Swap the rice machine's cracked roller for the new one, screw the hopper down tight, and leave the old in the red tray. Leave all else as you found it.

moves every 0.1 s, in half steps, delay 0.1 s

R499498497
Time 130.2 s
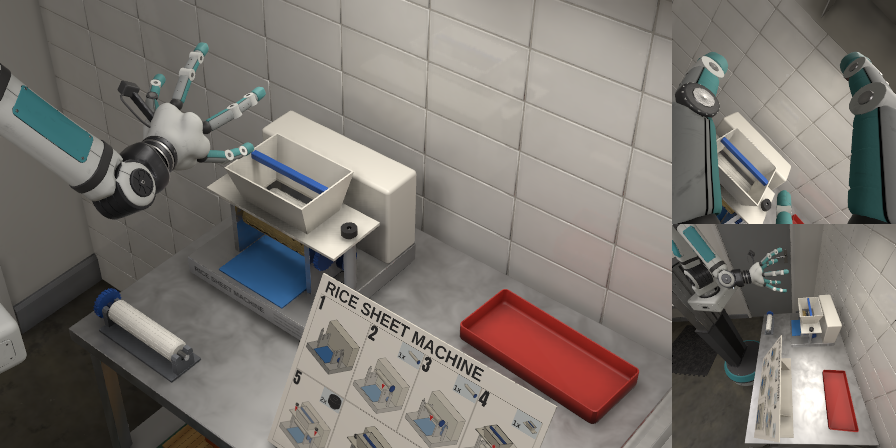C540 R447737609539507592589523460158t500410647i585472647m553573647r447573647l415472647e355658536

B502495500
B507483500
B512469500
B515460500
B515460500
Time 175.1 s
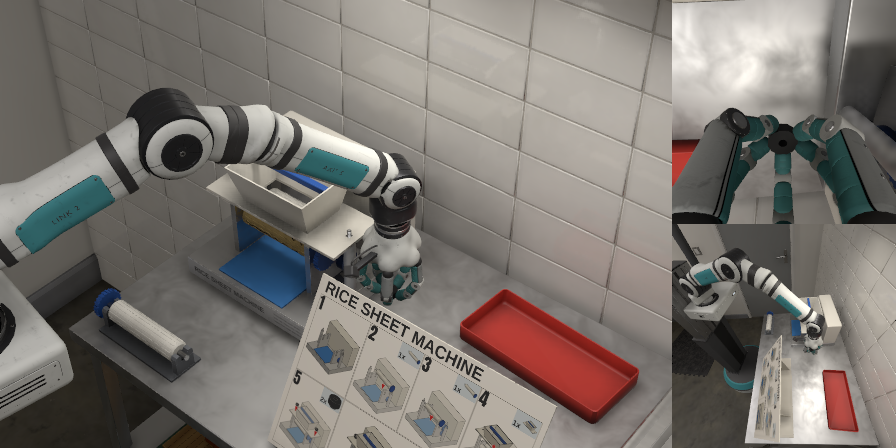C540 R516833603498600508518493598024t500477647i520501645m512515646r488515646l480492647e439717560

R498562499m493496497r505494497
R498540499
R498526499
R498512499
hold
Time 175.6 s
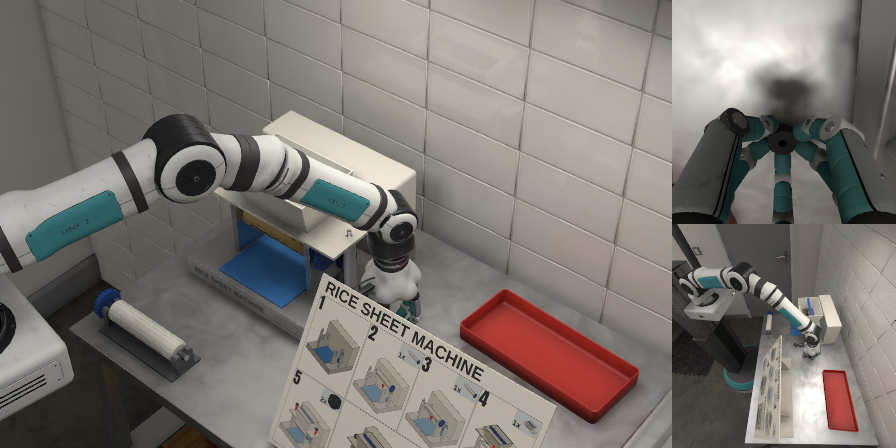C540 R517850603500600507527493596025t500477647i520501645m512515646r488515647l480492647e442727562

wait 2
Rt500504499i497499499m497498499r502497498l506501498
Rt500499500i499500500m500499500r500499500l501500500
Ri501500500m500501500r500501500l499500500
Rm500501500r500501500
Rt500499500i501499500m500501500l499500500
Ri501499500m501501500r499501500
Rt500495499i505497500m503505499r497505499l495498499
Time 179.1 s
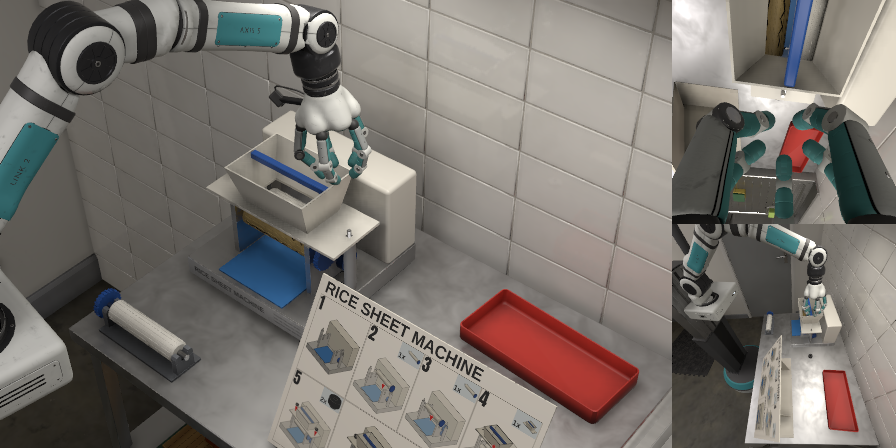C540 R491778625517598489598483498040t500472647i527491647m517523647r484523646l473491646e409683567

R416510571502546489500
R414514570503546488500
R414518570504546486500
R417526570506546487500
R419532566506546487500
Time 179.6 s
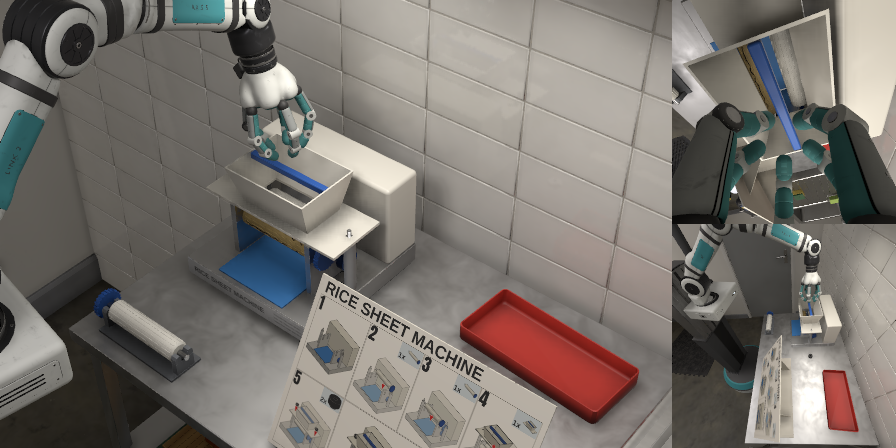C540 R467782646522596483585472456040t500472647i527491647m517523647r484523646l473491646e399686578

R420536565504546486500
R423540564504544486500
R434550555504538486500
R451558541503530488500
R472552520503518492500
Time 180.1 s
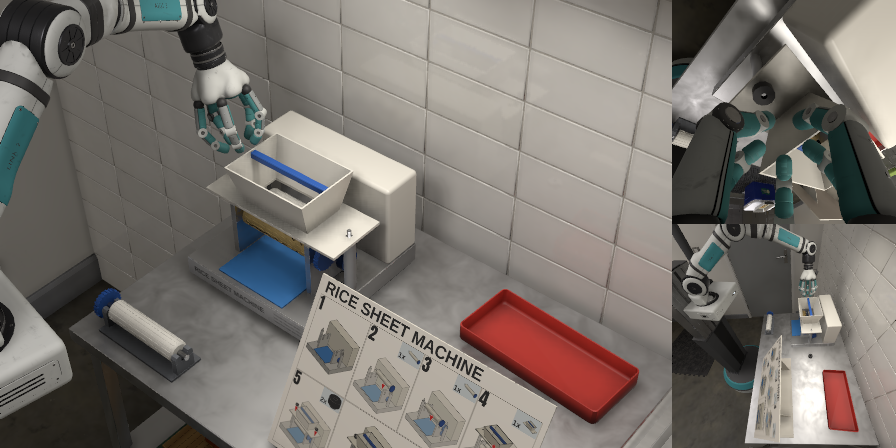C540 R449793662526594477559465427040t500472647i527491647m517523647r484523646l473491646e394695590

R493538503502506497500
R502518494
hold
hold
R499498497
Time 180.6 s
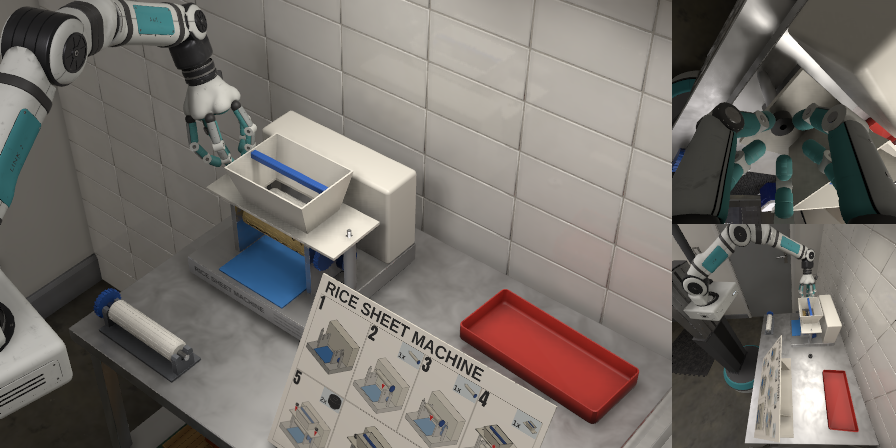C540 R446801665528593476552464422040t500472647i527491647m517523647r484523646l473491646e393701594

hold
hold
R501498496
hold
R501498496
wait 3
R502512494502500501500
R504526493503500502500
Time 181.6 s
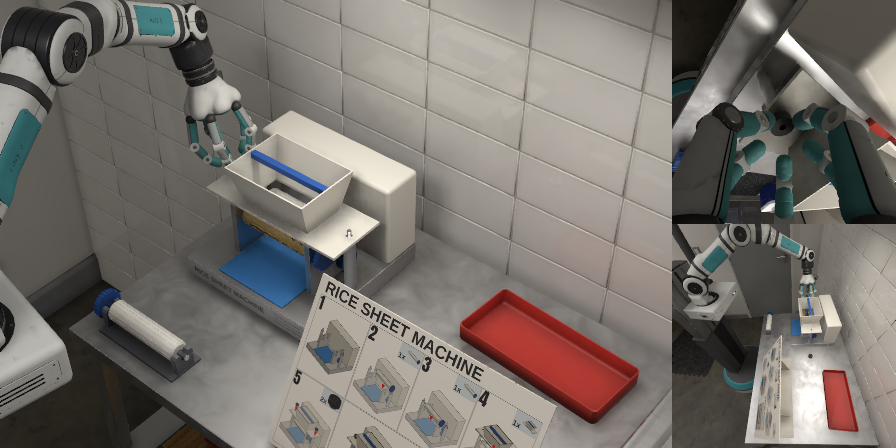C540 R446802664528593476552464422040t500472647i527491647m517523647r484523646l473491646e393700594

R504528493502500504500
R504522493
R502512494502500501500
hold
hold
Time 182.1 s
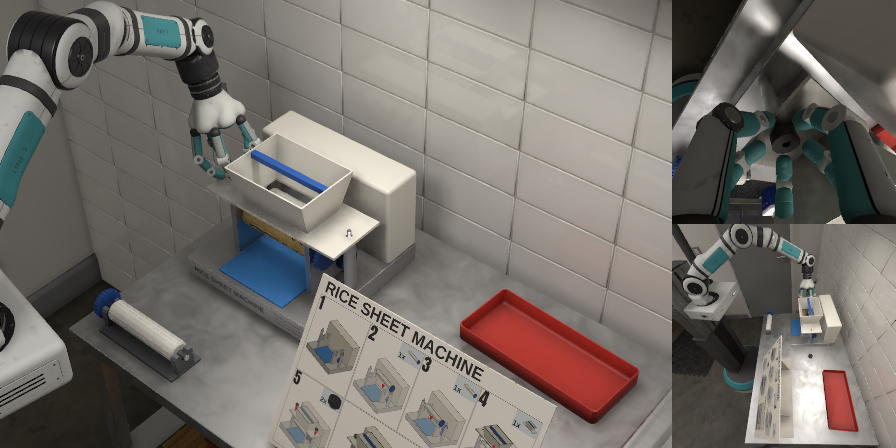C540 R447808664526594477553467422040t500472647i527491647m517523647r484523646l473492646e395703594

Rt500502500i498501500m499499500r501499501l501500501
Rt500506500i495502500m497496500r502497501l504501501
Ri495502500r503496500
Rt500506500i495502500m497496500r504495500l505501500
Rt500506500i494502500m497496500r504495500l506501500
Rt500502500i497501500m500499500r503495500l506502500
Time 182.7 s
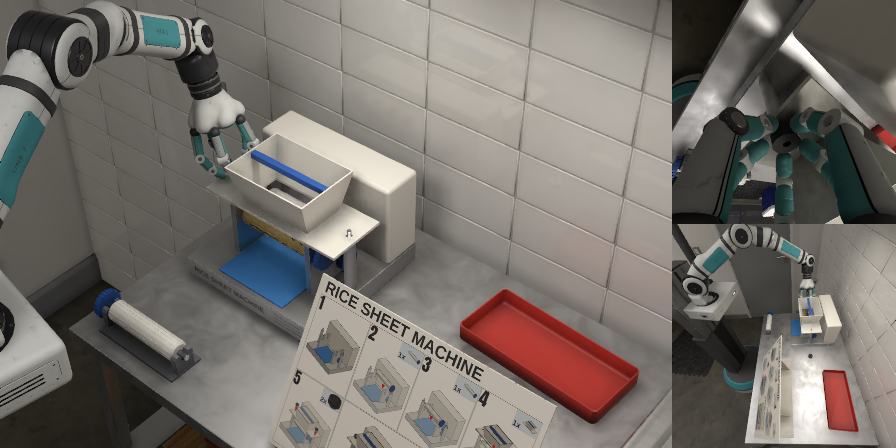C540 R447808664526594477553467422031t500477647i522493647m514520647r486519647l477493647e395702594

Rt500501499i499500499r501499499l505502500
hold
Rt500508497i490503496m494492496r506492496l507503496
Rt500513494i483506492m490486492r510486492l513505492
R502500497499494502500t500517492i478507489m487483489r513482489l518506489
R503500495491460511500i480506489
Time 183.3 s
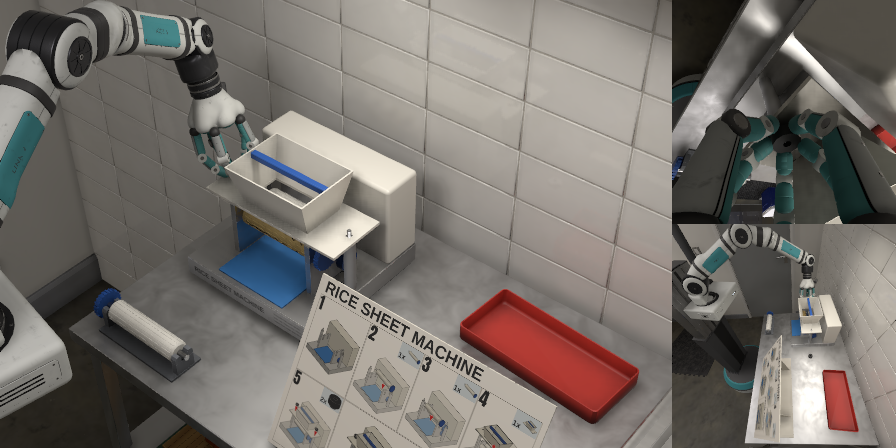C540 R447808664526594478553467422028t500478647i520494647m513519647r488517647l482494647e395702594

R503498495482426519500
R503500495478410522500m491482490r514483488l517507489
R502500494476406522500t500514493m492482490r515484488l518509488
R502500494476404522500
R502500494476402522500i482504491m494482491r517485488l519511488
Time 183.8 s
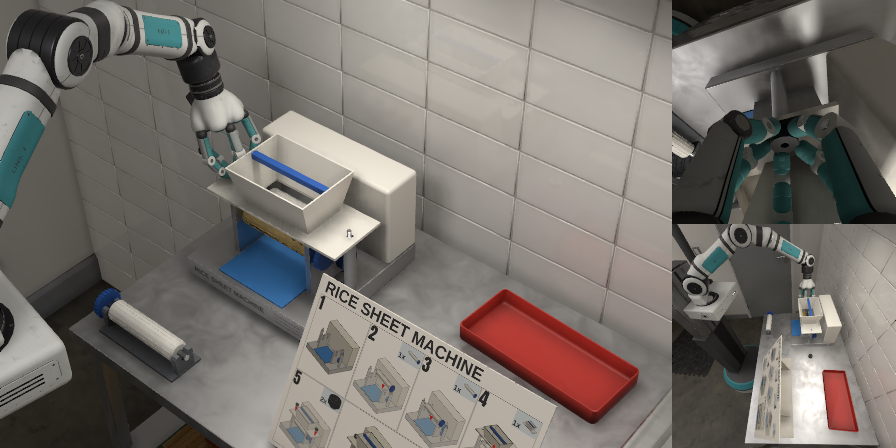C540 R447808664524595479593471476025t500481647i518495646m510519646r485516648l482492647e395702593

R502500494474400521500
R502500494471400522500i483504492m496483493l519512487
R502500494471400522500i483504492r518485487l520513486
R502500494471402522500
R501500496472402520500
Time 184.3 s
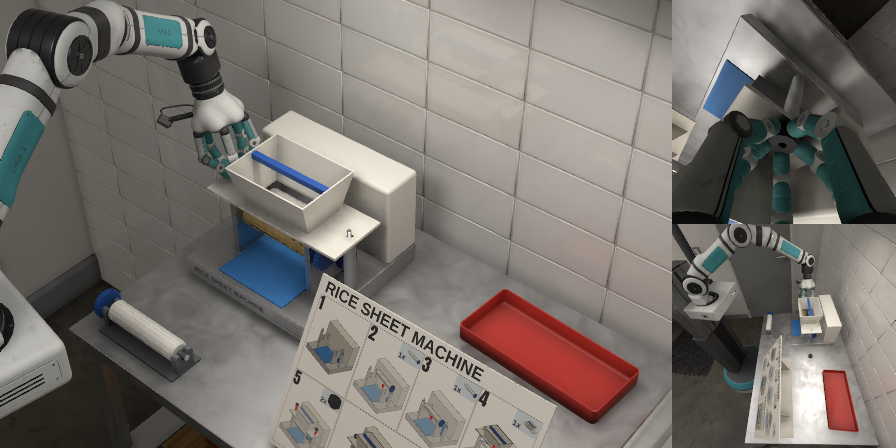C540 R447808664524595480575495566024t500481647i518494646m509517645r485516648l481492648e395701593

R501502496472400520500t499514493m497485494l520513486
R501502496472400520500
R501502496471400522500
R499502494471400522500t499516491i482508489m494488495r514486490l521512485
R499502494472400520500t499516491i481509489m493489495r512487491
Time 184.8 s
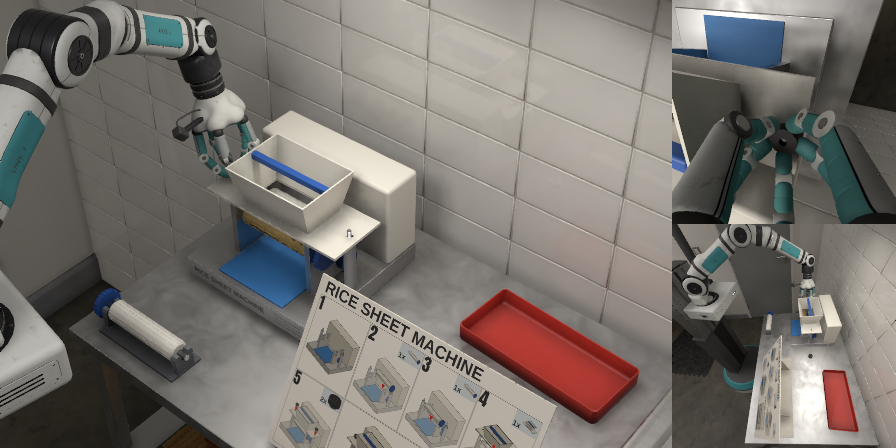C540 R447808664524595480490522597023t500479648i519491648m513514645r489515646l481493647e395701593

R500502493472400520500
R500502493472400520500t499516491i480509488r510487493l519511487
R498504492472402520500
R498504492472402520500t499516491i478509486m490489493r509487493l518509488
R498504492472400520500
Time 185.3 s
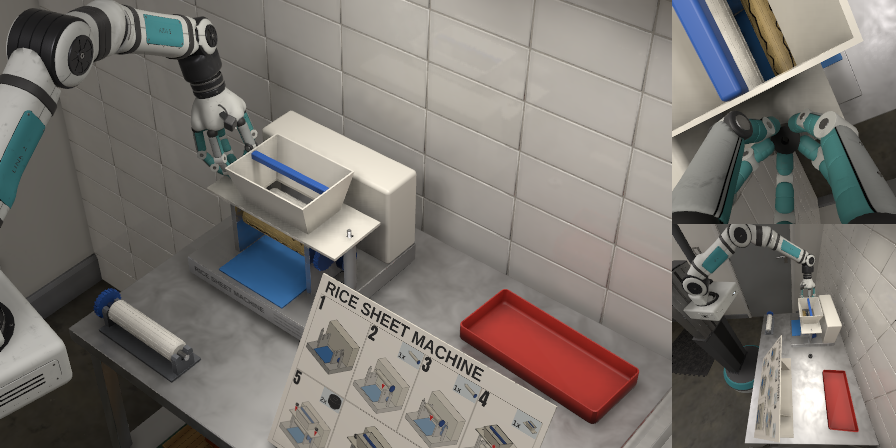C540 R448808664524595481414530541024t500480647i521492649m515515646r490515645l483495646e395701593

R498504492472400520500t499515492i478508487m488489492l517506490
R498504492472400520500
R498504492472400520500
R501504491472400520500i476506486m488486491r510487493
R501504491472400520500
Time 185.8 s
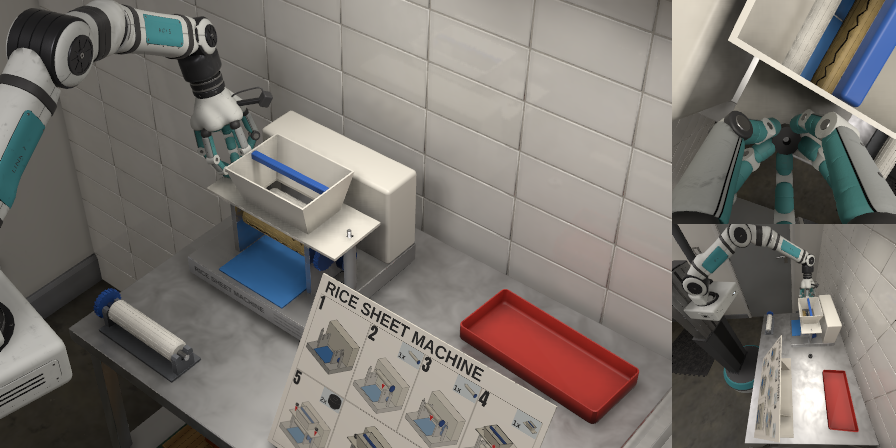C540 R447808664523595481415510448024t500481647i522494649m514517647r489515645l484495644e395701593

R501504491477420516500i475506485m487484489r511486492l515505492
R501504491486458507500
hold
hold
R502506489498502499500t500509495i480504488m488486490r510488492l512503494
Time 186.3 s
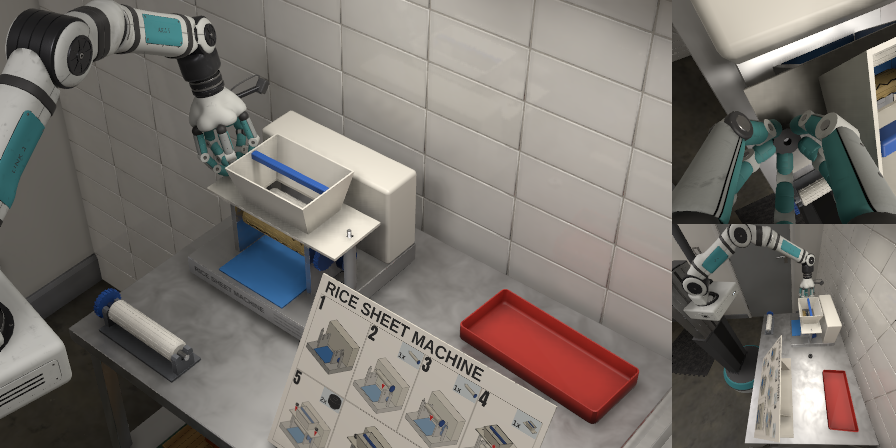C540 R447807664524595480456492410024t500483646i521495648m514518648r489517647l484496644e395701593

R502506489498504499500t500504498i492502496m496495497r504495497l505501498
R501506491497506498500t500499500i501500500m500501500r500501500l501500500
R501504491499512494500m501501500l499500500
R499500494506540484500i501500500r500501500
R495496497512572475500t500499500m500501500r499501500
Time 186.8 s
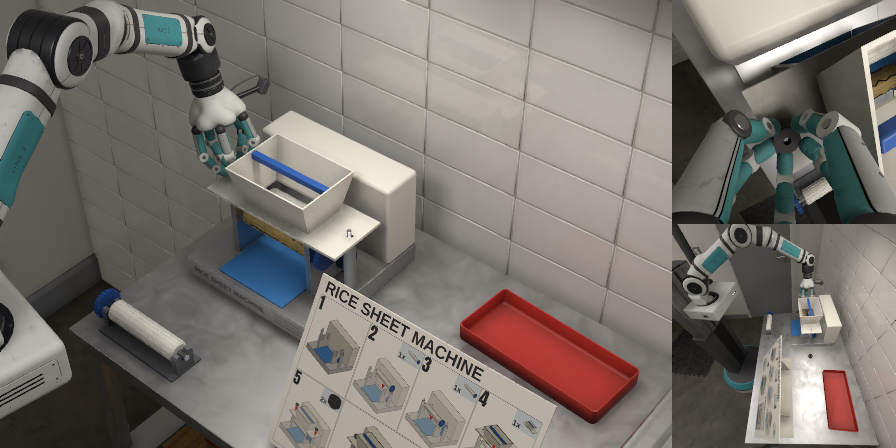C540 R447807664524595479452493413028t500481646i523494649m515519648r488518647l483496644e395702593

R494492498517588471500t500498500i502499500m501503500r498502500l498499501
R496492499522592471500t500494499i506498499m503505499r496504499l493497501
R497494498526592472500t500493499i505497499m502504499r496504500l489495502
R497496498528594473500i503498499m501502499r497503500l492496501
R499496497529594474500t500498500l497498501
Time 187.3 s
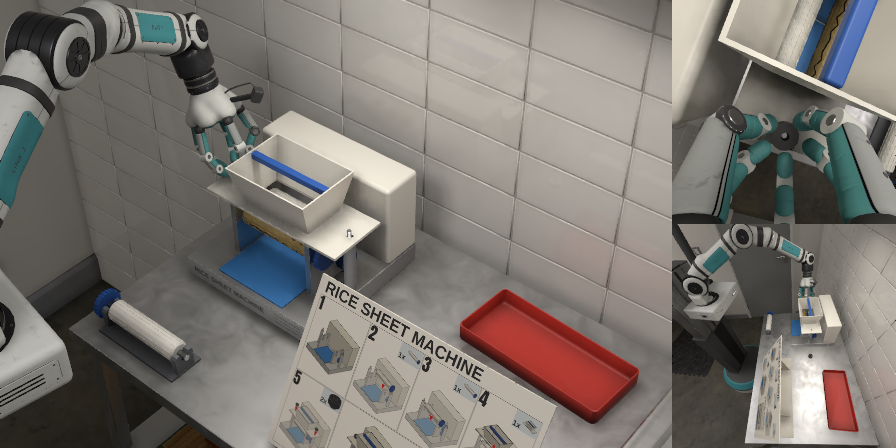C540 R446806664529592475406523474037t500474646i527493648m517523647r485521647l477493645e393703595

R499498497529594474500t500500501i499500500m499500500
R499498497531594472500i499500500
R499498497531594472500i499500499
R499498497531596475500
R501498496531596475500
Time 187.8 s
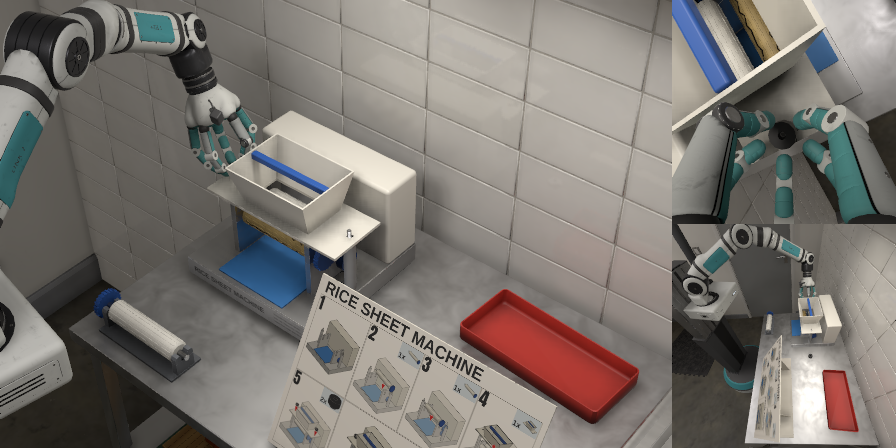C540 R446806665530592474433539563040t500472647i527492647m517523647r484523647l473491646e393703595

R501498496529594474500
R499496497531594472500
R499498497531594472500
R499498497531594475500
R499498497531596475500
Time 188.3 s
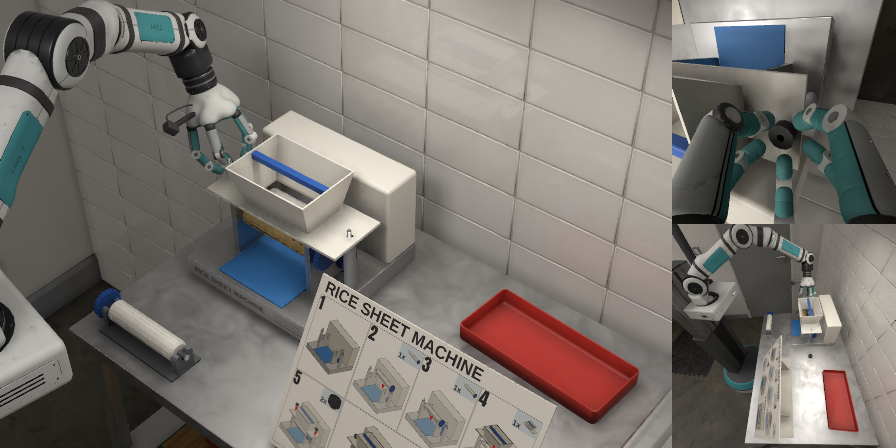C540 R446806665530592474519521596040t500472647i526492646m517523647r484523647l473491646e393703595

R499496497529596474500
R498498496529594474500
R499498497531594472500
R501496496531594472500
R501498496532594473500
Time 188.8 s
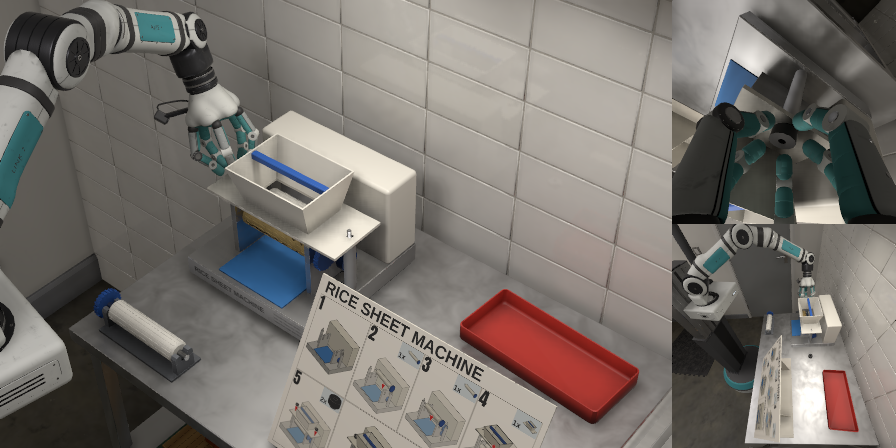C540 R446806665530592474592480535040t500472647i526492646m517523647r484523647l473491646e393704595

R501500496533596476500
R502502494533598476500
R504506493534600477500
R504508493535600480500
R503506492526578486500
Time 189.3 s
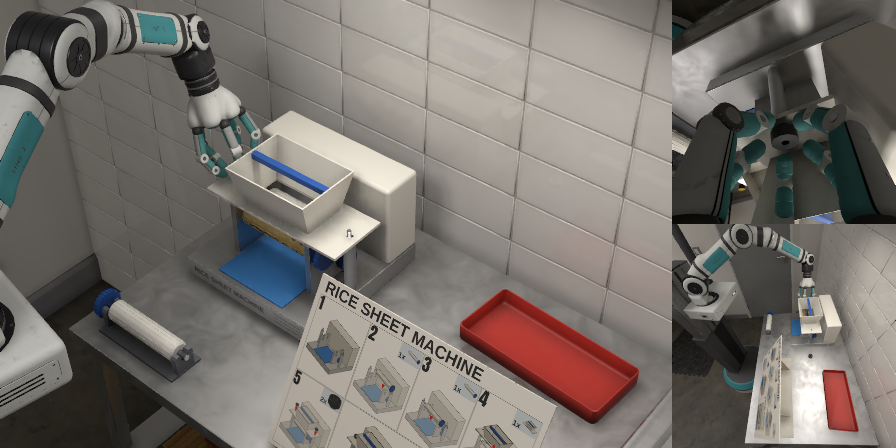C540 R447807664528593476578464449040t500472647i526492646m517523647r484523647l473491646e394703595

R501500496512538493500
R499498497
hold
hold
Rt500504500i497501501m497496500r502496500l502501501
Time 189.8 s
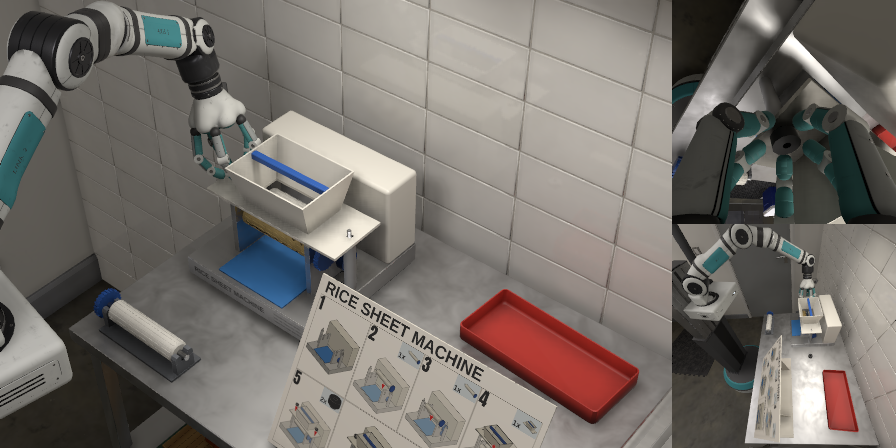C540 R447808664525594477552467422040t500472647i526492646m517523647r484523647l474491646e395703594

Rt500506500i496501501m497495500r503495500l504501501
Rt500506500i495501500m496495499r503495500l504501500
Rt500506500i494502500m496494500r504495500l505502500
Rt500506500i494502500m499499500r504495500l506502500
Rt500501499i494502499m500499499r501499499
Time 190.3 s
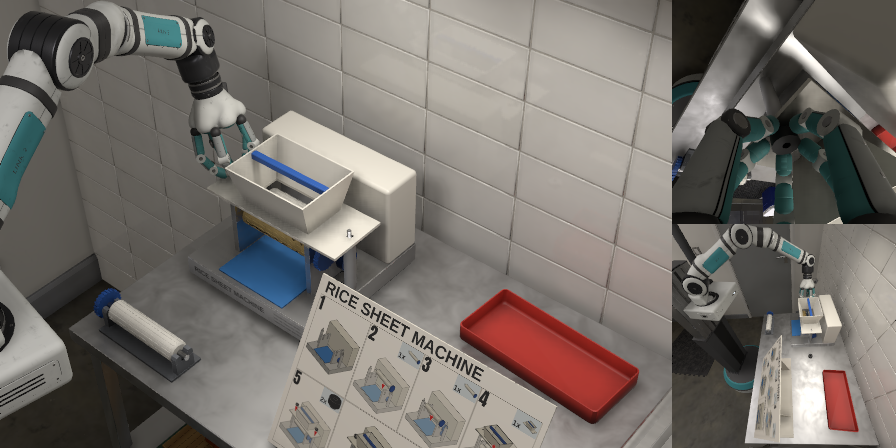C540 R447808664525594477553467422028t500479648i521493648m513519648r487518648l479493647e395703594

Rt500500499i499500499l506502500
Rt500506497i493502496m495492496r505493496l505501497
Rt500510497i489504495m492489495r508489495l509503495
R501498496501500498500t500510496i487504494m491488494r508488494l510503494
R501498496495478504500
R502498494486440514500t500510495i487504493m492487493r508488493l511504494
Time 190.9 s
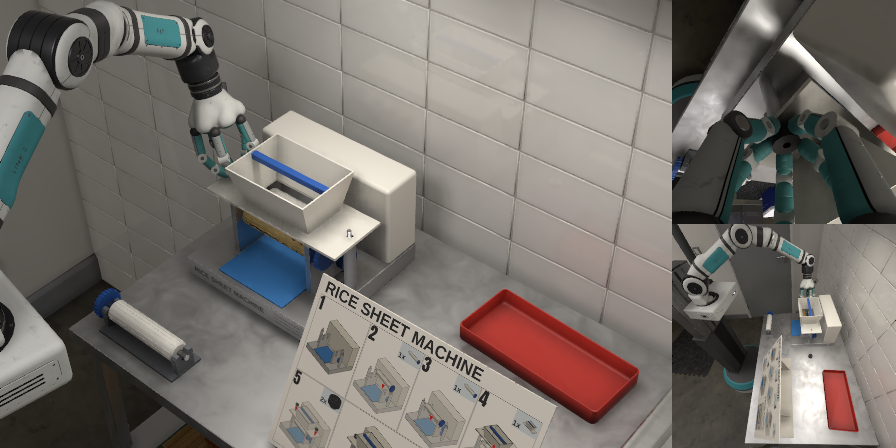C540 R447808664526594478555467423027t500480647i520494647m513519647r488517648l481494647e395702594

R502498494480414523500i487504493r510488493
R502498494477406523500t500510495
R502498494476402522500l512506493
R500500493473402523500i489503495m496488495r512489492
R501500491473402523500t500513494i492502497m498488496
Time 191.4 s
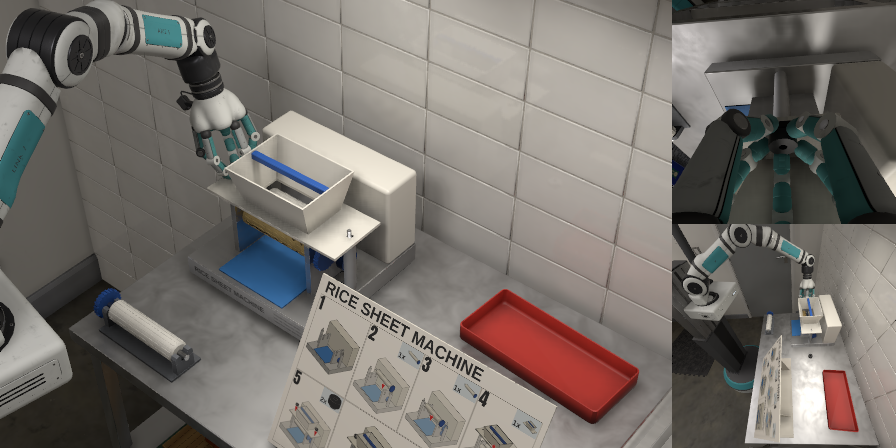C540 R447808664524595481597475496029t500476648i516495645m509518646r484517649l479493648e395701593

R503500488472400520500i495501498m499489496r515486490
R507498483471396519500i494502497m495491495r516485490l519503491
R511496481471396519500
R507498490472398520500i492504496r510486492l515506492
R506500492472398520500m489497496
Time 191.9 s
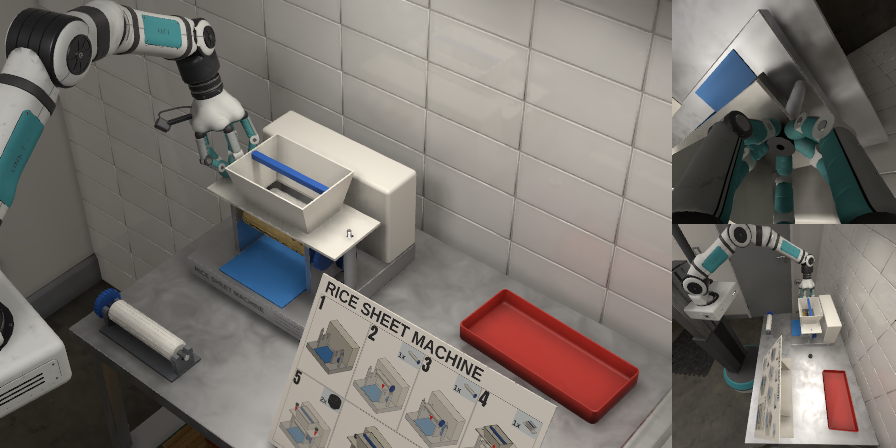C540 R446808664523595481561501579023t500481646i515495645m514509644r487519648l478492648e395701593

R507500493472400520500r508486493l513507493
R507500493472402520500t501509496i490503495m489498497r509487493l512508493
R506500494473402518500
R508500496473400518500t501510495i489503494r509489494l511509493
R507500497472400520500
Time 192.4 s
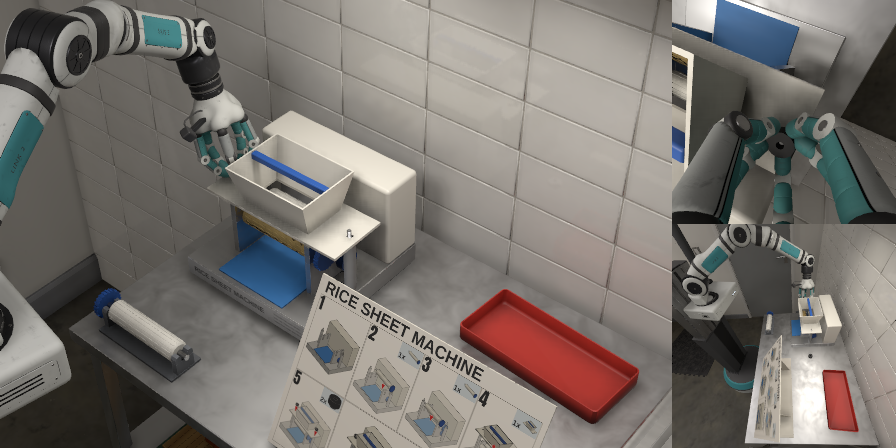C540 R447808663524595480469527591023t500480647i516495646m514509644r486517647l479491648e395701593

R506500499474402521500t501510495i487503493r508490495l510510494
R504502498475402519500t501511495i486502492l509510495
R503502499475400519500t501511494m488496495l508510495
R501502498472400520500t501510495i485502491l507510496
R501502498472402520500t501510495r509490496
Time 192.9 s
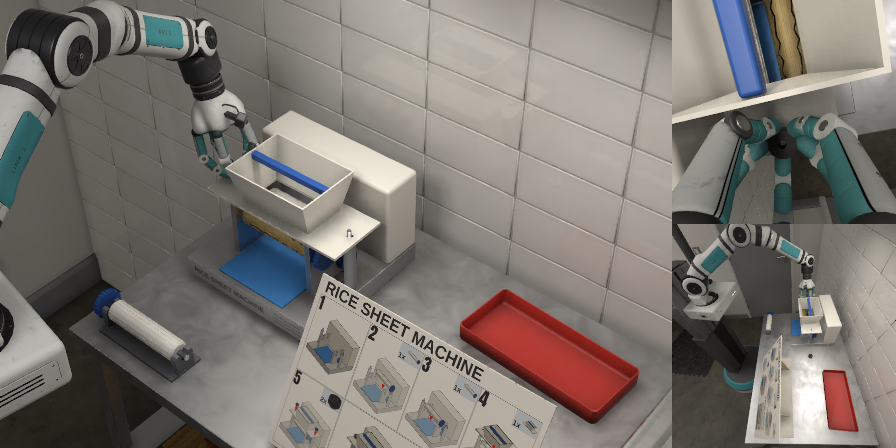C540 R447808663523595481406527520025t500481647i517495647m515511646r486518647l480492647e396701593

R498502499472402520500t501510495m488494494r509490496
R498502499472400520500t501510495
R497504498472400520500t501509495i485503491m488492492r510490495l507509496
R495504497474402521500t501508496
R494504494475408519500t501508496m488490492r511490494l507508497
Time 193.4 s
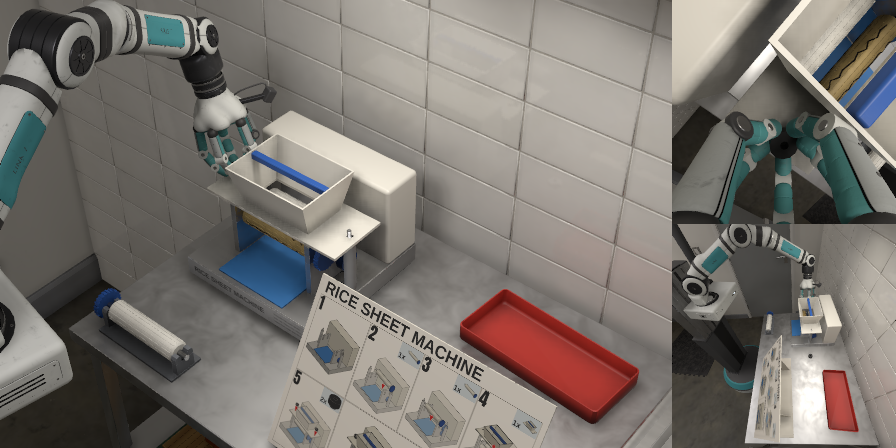C540 R448807664524595480428504431025t500482646i517494646m515513647r485519649l480493646e396701593

R494504494483442510500t501507497i486503492m488490491l506507497
Rt501507497i486504492m488489491
Rt501507497
R494506491497500501500t501506497
Rt501506497l507506498
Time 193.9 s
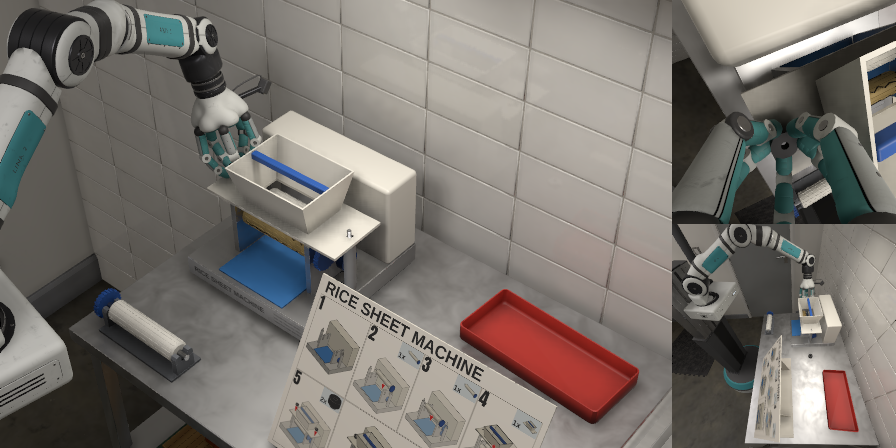C540 R448807664524595481456493410025t500483646i517495646m516514647r486519649l480494646e395701593

Rt501506497
Rt501505497i490503494m491492493r508492495l505504498
R494504491496504499500t500502499i496501498m497497498r503497499l502502499
R494504491497506498500t500499500i501500500m500501500r500501500l500501500
R496504492498506499500r499501500l499501500
R496502492499512497500m500502500r499501500l499500500
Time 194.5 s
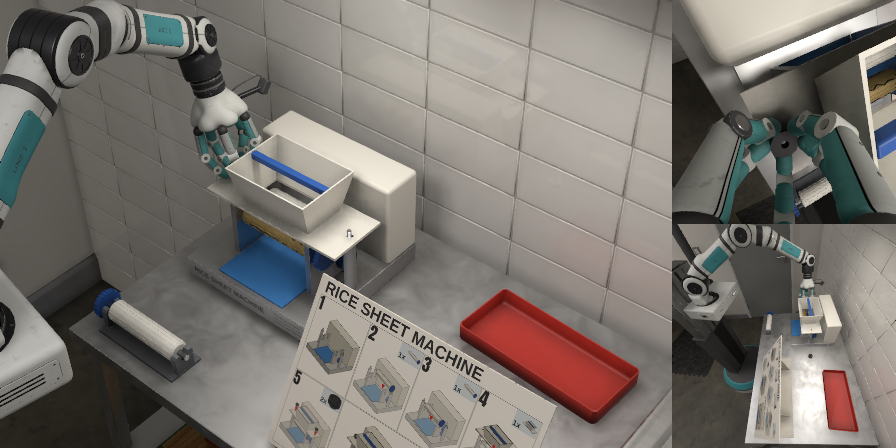C540 R448807664525595480455493411028t500481646i519494647m517514647r486520649l480492646e395701593

R493498496507542486500t500500499i500501499r499501500l498500500
R491494499512572475500t500498500i502500499m501503500r498503500l497500500
R490490501517588471500t500493500i506499499m502507500r497504499l493499500
R492490502523592472500t500492499i507498499m501507499
R496494499528592473500i505498500m499505499r499501498
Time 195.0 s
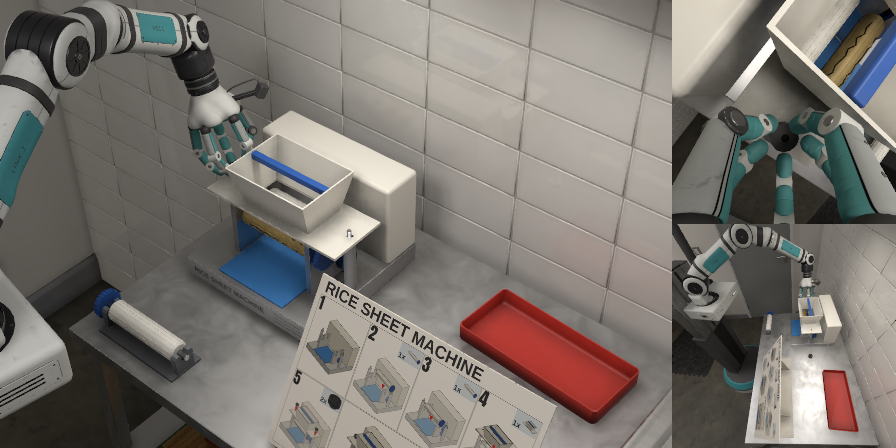C540 R446806664529592475415513449037t500475647i523493646m518519647r484523648l475492646e394703595

R499498497528594473500t500498500l499499501
R499498497529594474500i501500501m499501500l501500501
R499498497529594474500
R499498497529594474500
R499498497531594472500
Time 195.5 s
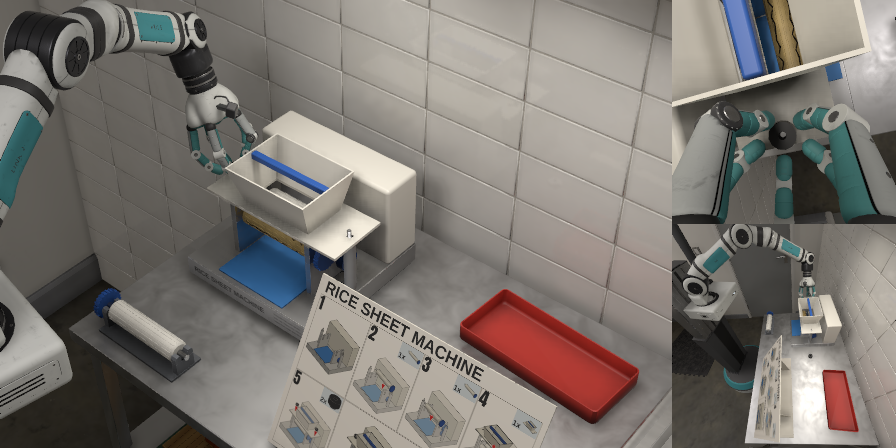C540 R446806664529592474421539547041t500472646i527492647m517522646r483523647l473491647e393703595

R499498497532594473500r500499500
R501496496531596475500
R501498496531596475500
R499498497529594474500
R498498496529594474500
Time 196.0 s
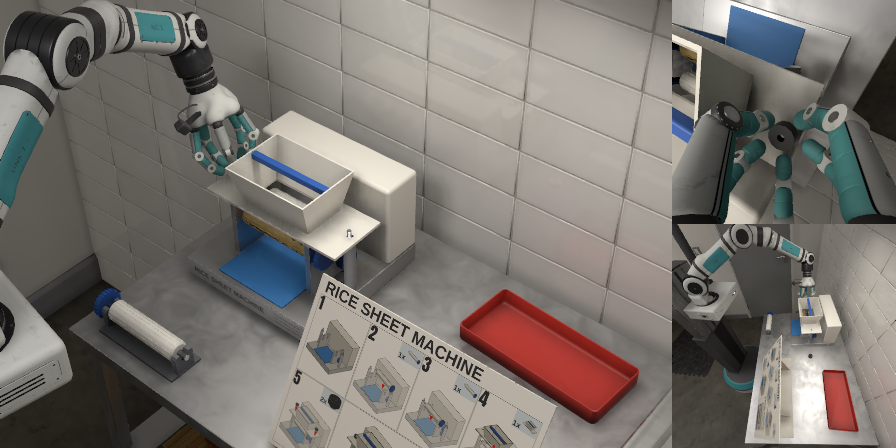C540 R446806664529592474491529595040t500472646i527492647m517522646r483522647l473491647e393703595

R499498497531594472500
R499498497531594472500
R499498497531594475500
R501496496531596475500
R501496496532596473500
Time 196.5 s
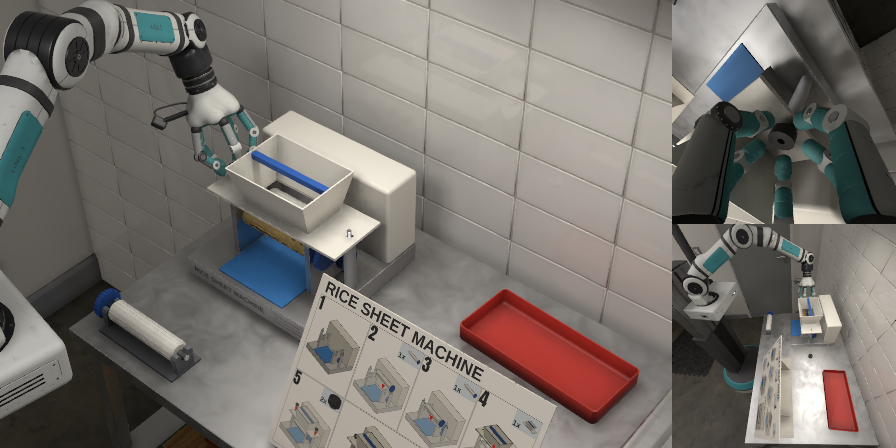C540 R446806665529592474574495567040t500472646i527492647m517522646r483522647l473491647e393703595

R499498497531594472500
R499498497529594474500
R501500496531596475500
R503502492534598477500
R503506492534600477500
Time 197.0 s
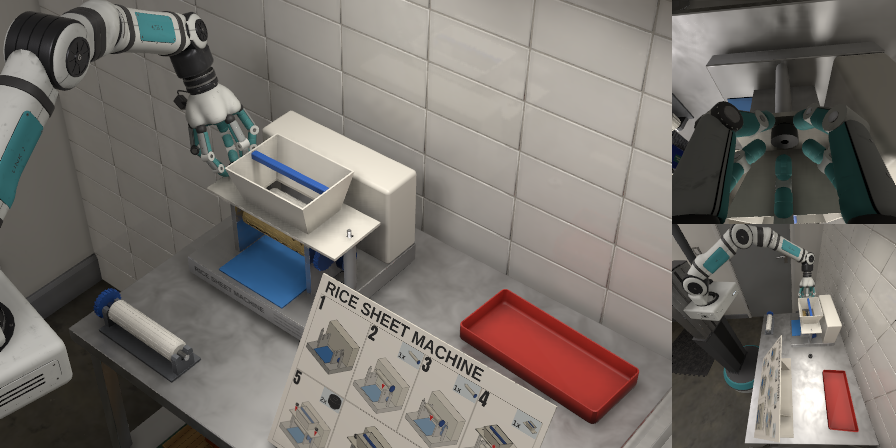C540 R446806664528593475588465468040t500472646i527492647m517522646r483522647l473491647e394703595

R504508493533600479500
R503506495527576485500
R501500496514536493500
hold
R501498496500500500500
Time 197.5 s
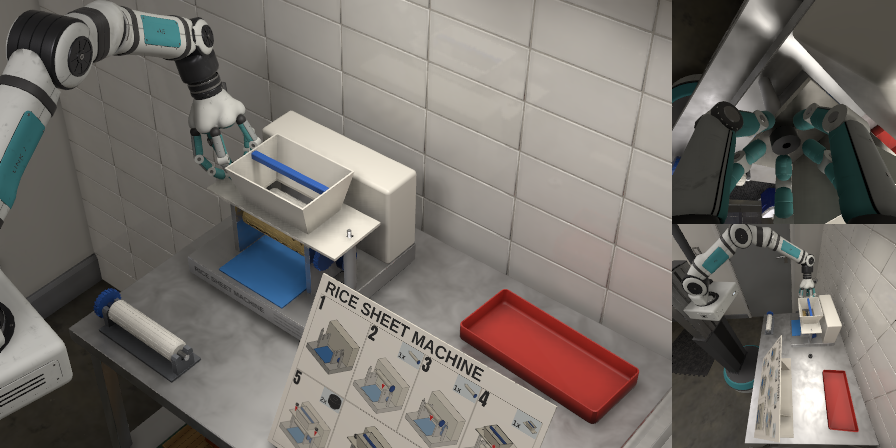C540 R447808664526594478553467422040t500472646i527492647m517522646r483522647l473492647e395702594

hold
Rt500503500i496501500m498498500r502497500l504501500
Rt500504500i495501500m497497500r503496500l506502500
Rt500504500i495501500m497497500r503496500
Rt500504500i495502500m497497500r503496500l506502499
Rt500504500i495502500m497496500r503496500l506502499
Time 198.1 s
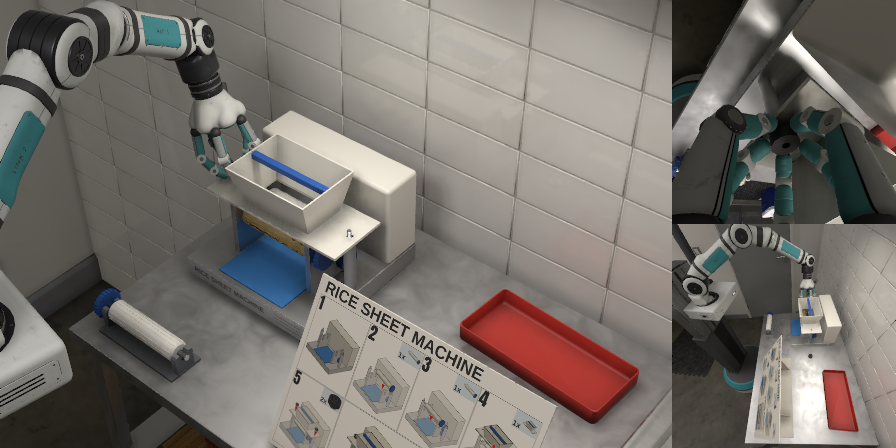C540 R447808664526594478553467422032t500476646i522493647m514519646r486519647l479493647e395702594

Rt500504500i495502500m497496500r503496500l501500500
Rt500501500i498501499m499499499r501499499l502500499
Rt500503498i493502496m497495497r504495497l507502497
Rt500506496i489503493m494492494r507492494l512504494
Rt500508496i487504493m493490494r508490494l513504493
R499496497494480506500
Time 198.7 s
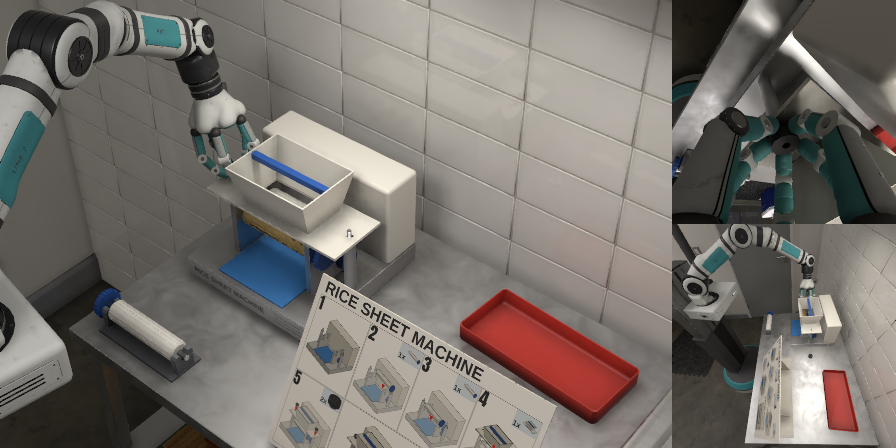C540 R447808664526594478553467422027t500478646i520493647m513518646r488516647l480494647e395702594

R501496496486442514500r507491494
R501496496480416523500
R502496494477408523500m495490495
R501496496477406523500
R500496493476404522500i490502496m498491496r510492494l513505493
